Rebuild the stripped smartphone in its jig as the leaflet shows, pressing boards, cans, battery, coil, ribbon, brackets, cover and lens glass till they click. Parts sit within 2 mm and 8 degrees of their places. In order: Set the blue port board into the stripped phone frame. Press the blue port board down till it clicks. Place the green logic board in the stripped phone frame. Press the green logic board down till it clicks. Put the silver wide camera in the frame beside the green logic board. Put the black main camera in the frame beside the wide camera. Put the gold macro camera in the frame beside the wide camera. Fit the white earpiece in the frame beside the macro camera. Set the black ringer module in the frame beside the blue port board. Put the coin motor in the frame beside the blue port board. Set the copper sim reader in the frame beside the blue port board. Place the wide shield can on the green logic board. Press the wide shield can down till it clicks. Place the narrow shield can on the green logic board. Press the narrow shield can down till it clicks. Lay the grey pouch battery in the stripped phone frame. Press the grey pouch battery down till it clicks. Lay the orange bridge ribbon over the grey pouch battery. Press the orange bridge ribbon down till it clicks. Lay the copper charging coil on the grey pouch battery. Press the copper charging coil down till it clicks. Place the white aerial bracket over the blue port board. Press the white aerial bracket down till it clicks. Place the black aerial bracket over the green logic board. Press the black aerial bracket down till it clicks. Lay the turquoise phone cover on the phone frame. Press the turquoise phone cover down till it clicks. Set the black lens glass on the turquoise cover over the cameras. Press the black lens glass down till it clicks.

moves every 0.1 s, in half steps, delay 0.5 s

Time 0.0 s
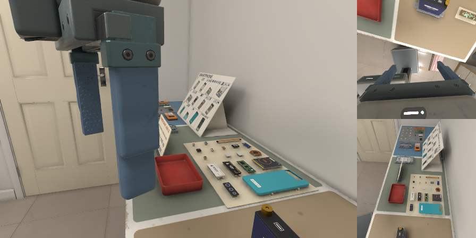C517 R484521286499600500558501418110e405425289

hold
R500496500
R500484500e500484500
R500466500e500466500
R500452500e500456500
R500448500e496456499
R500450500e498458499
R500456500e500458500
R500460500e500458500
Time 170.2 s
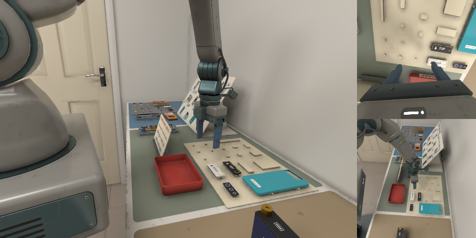C517 R526566386499600500541500409079e499431349

R500508500500500500500
hold
hold
hold
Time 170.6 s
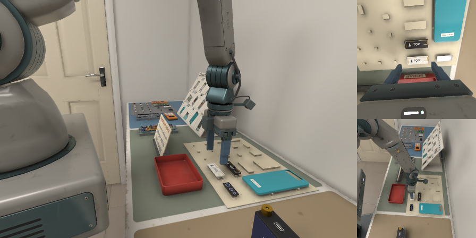C517 R528569373499600500526501403079e501432346

hold
hold
hold
R501522498
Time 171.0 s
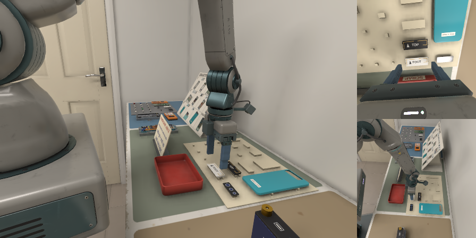C517 R528572373499600500525500403079e503433347

R499540498
R499542498500502500500
R500528500
R500514500
R500508500
hold
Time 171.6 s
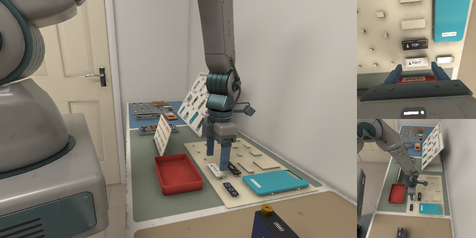C517 R528575372499600500525500403079e503434347

hold
R501500498500500500490
hold
hold
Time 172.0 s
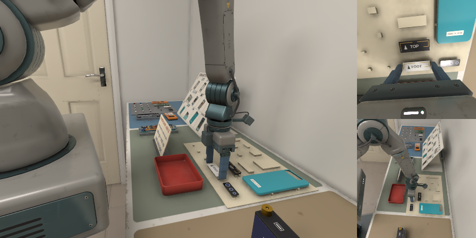C517 R528580373499600500524500403079e506439350

R500500500
hold
hold
R497472503e489480489
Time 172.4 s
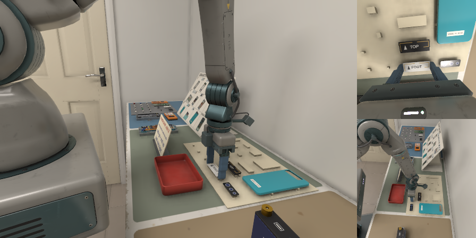C517 R528580372499600500524500403071e506439350

R492446512e474460483
R476436537e459454499
R458444565e451462522
R448452585e449470536
R445458589e450478538
R445460589e451482536
R443462588500500500500e451486534
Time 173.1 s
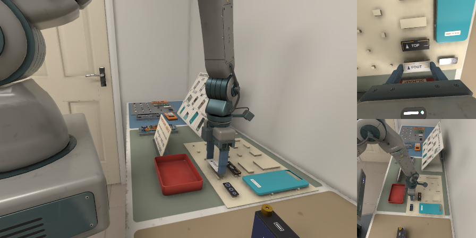C517 R527573374499600500524500403071e501433349

R443462588e454488533
R443462588e456490532
R443462588e459494530
R443462588e461496531
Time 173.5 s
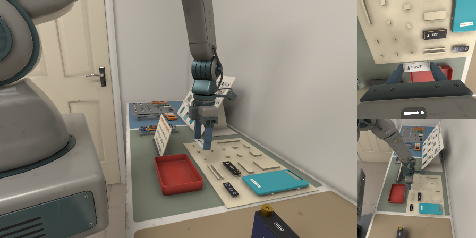C517 R518564389499600500525500403071e493429354

R443462588e463500531
R443464588e464504532
R439472587e466510534
R434480584e465514538
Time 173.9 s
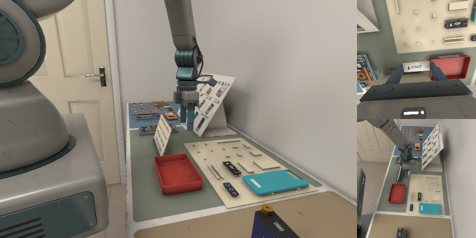C517 R505555410499600499525500403071e481426363

R426492582e465522544
R423504579
R420518574
R422530568500498500500
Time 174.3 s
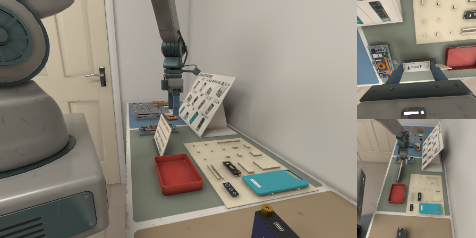C517 R494548426499600499525500403071e475426369

R428550559
R439570550500500500500
R458588534
R476592518
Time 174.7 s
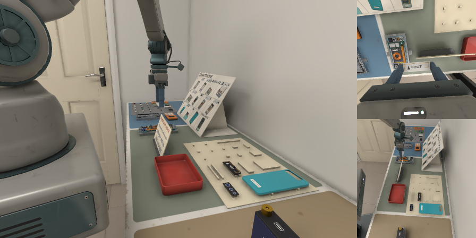C517 R479546444499600499525499403071e468431378

R492578506
R498556501
R500534500
R500520500
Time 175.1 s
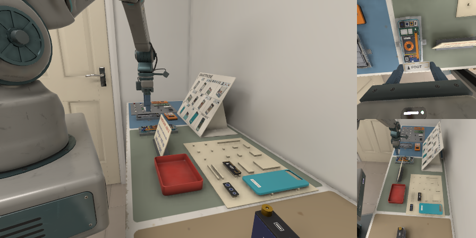C517 R464556457500600498525498403071e460441390

hold
R501502498
hold
hold
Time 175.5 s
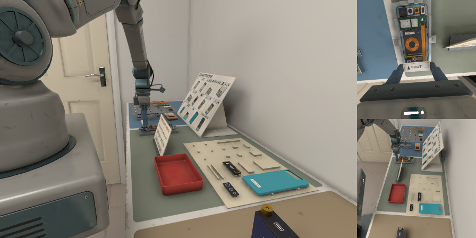C517 R461573459500600498525499403071e459453398

hold
hold
hold
hold
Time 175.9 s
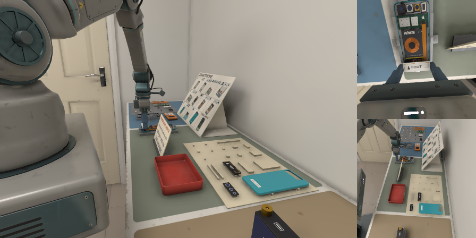C517 R461575459500600499525499403071e459454398

hold
R500504500
R502510501
R502512499500502500500
R502510499
R500508500
R500506500
R500504500
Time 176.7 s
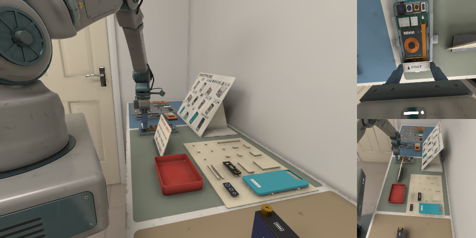C517 R461576459500600499525499403071e459454398

hold
R500502500
R500502500500500500503
hold
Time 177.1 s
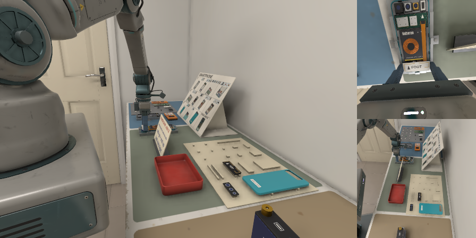C517 R461578459500600499524499403071e459456399

R500500500
R500494500
R500490500
R501488498
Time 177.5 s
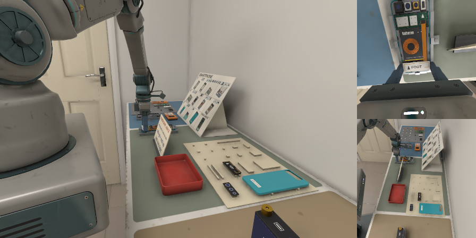C517 R461578459500600499524499403074e459456399

R501488498
R500492500
hold
hold
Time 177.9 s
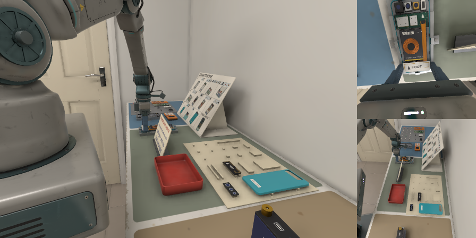C517 R461577459500600499524499403074e459456399

hold
R501500498500500500460
R500500500500500500460
R500500500500500500460
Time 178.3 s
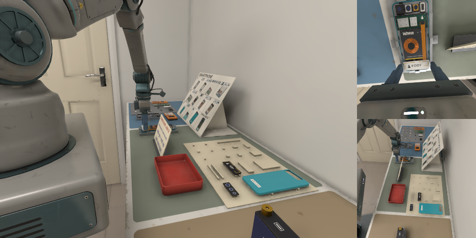C517 R461576459500600499524499403074e459455398

R500500500500500500463
hold
hold
hold
R501502498
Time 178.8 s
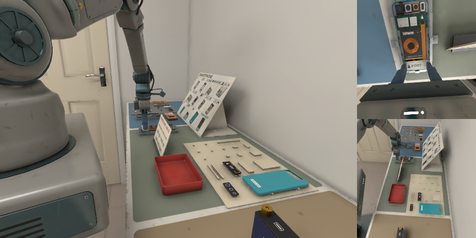C517 R461576459500600499524499403037e459455398

R501504498
R500508500
R500512500
R500516500500498500500
R500522500
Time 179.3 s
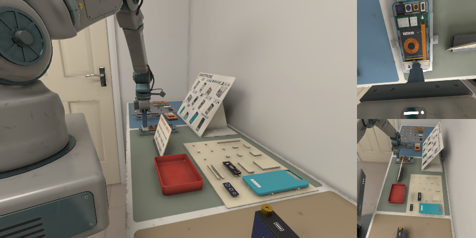C517 R461576459500600499524499403000e459455398

R501528498
R501528498
hold
hold
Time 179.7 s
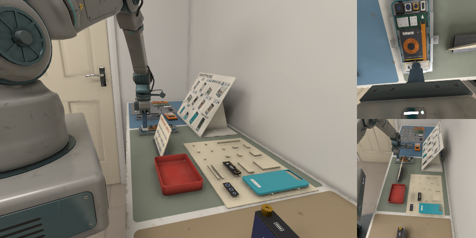C517 R461577459500600499525499403000e459456399

R501498498
R501466498
R503422495e508446471
R509392484
R521394468
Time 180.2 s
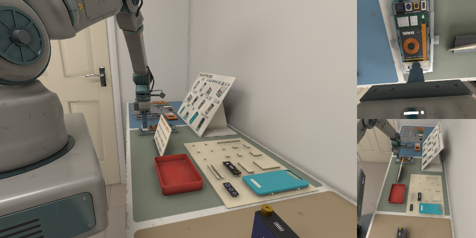C517 R461577459500600499525499403000e459456399

R532408451500500500540
R544428429500500500540
R554446415500500500540
R562466409500500500540
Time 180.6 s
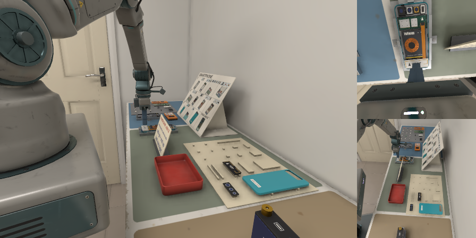C517 R462567458500600499525499403000e460446393

R566480410500500500539
R572494410
R575504413
R580516420
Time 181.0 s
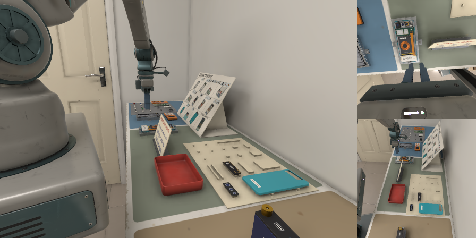C517 R468551449500600499525500403031e462434383

R581524424
R584530425
R584532425
R584534427e556516470
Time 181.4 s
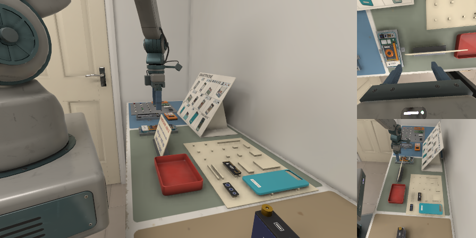C517 R483546428500600500525500403079e470423368

R583534429e558518468
R583534429e556520468
R584534427e554522467
R584534427e555524465
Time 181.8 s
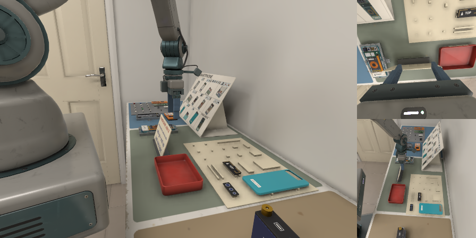C517 R500551411500600500525500403079e480423361

R584534427e556526463
R583532429e554530461
R578532434e552532462
R555534451e542530476
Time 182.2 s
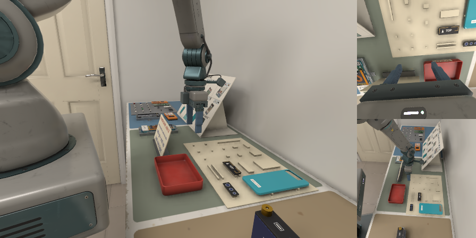C517 R515557398499600500525500403079e489426356

R533534472e529528491
R513528489e516520502
R503518497e509514505
R500508500
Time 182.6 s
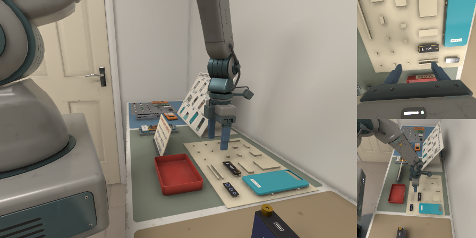C517 R533564383499600500525500403079e501432348

hold
hold
hold
hold
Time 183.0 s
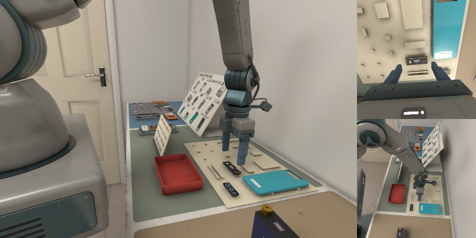C517 R541572376499600500525500403079e508438345

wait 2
R500520500
R500538500
R500538500
R500526500
R500514500500500500500
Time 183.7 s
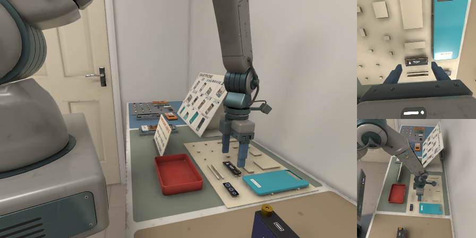C517 R541572376499600500525500403079e508438345

R500508500
hold
hold
R500500500500500500490
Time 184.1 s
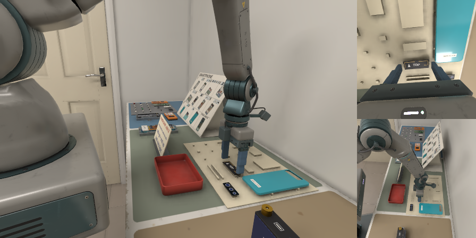C517 R541579376499600500525500403079e510443347

hold
hold
hold
hold
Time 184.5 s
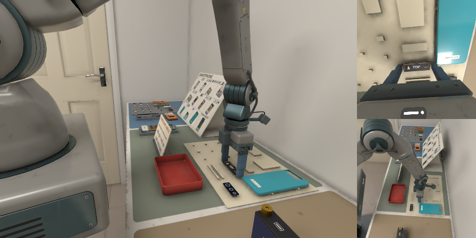C517 R541580376499600500525500403079e511444348

hold
R497472503
R492448512
R474444541
R456458571
R447470589
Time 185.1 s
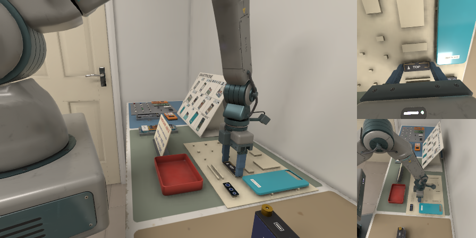C517 R541580376499600500525500403071e511444348

R444476593
R444478593
R444482593
R444486593
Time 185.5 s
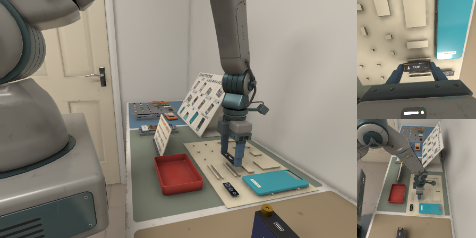C517 R538571382499600500525500403071e504437350

R444488593502500499500e465508546
R443492594e467512547
R441496594500500500500e466518551
R443502594e467526553
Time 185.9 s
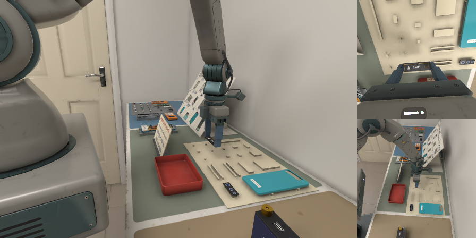C517 R526566401499600499525500403071e495436362

R442506592
R444510593
R444512593
R444516593
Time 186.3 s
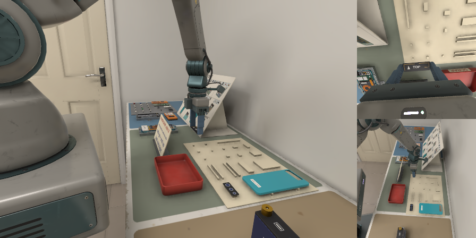C517 R514564421500600500525500403071e488438372

R444518593500500500500
R444518591
R448518583499500502500
R464526557
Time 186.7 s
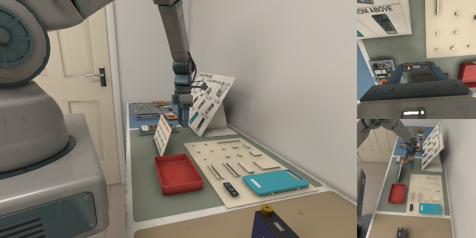C517 R503565441500600499525499403071e481446384

R482532528
R495528509
R499516502
R500508500
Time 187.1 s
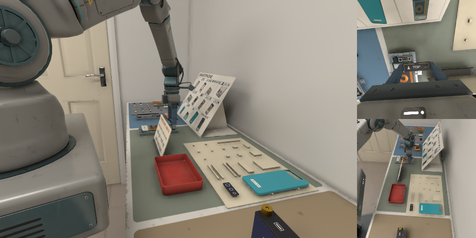C517 R492569458500600499525499403071e475454392

hold
hold
hold
hold
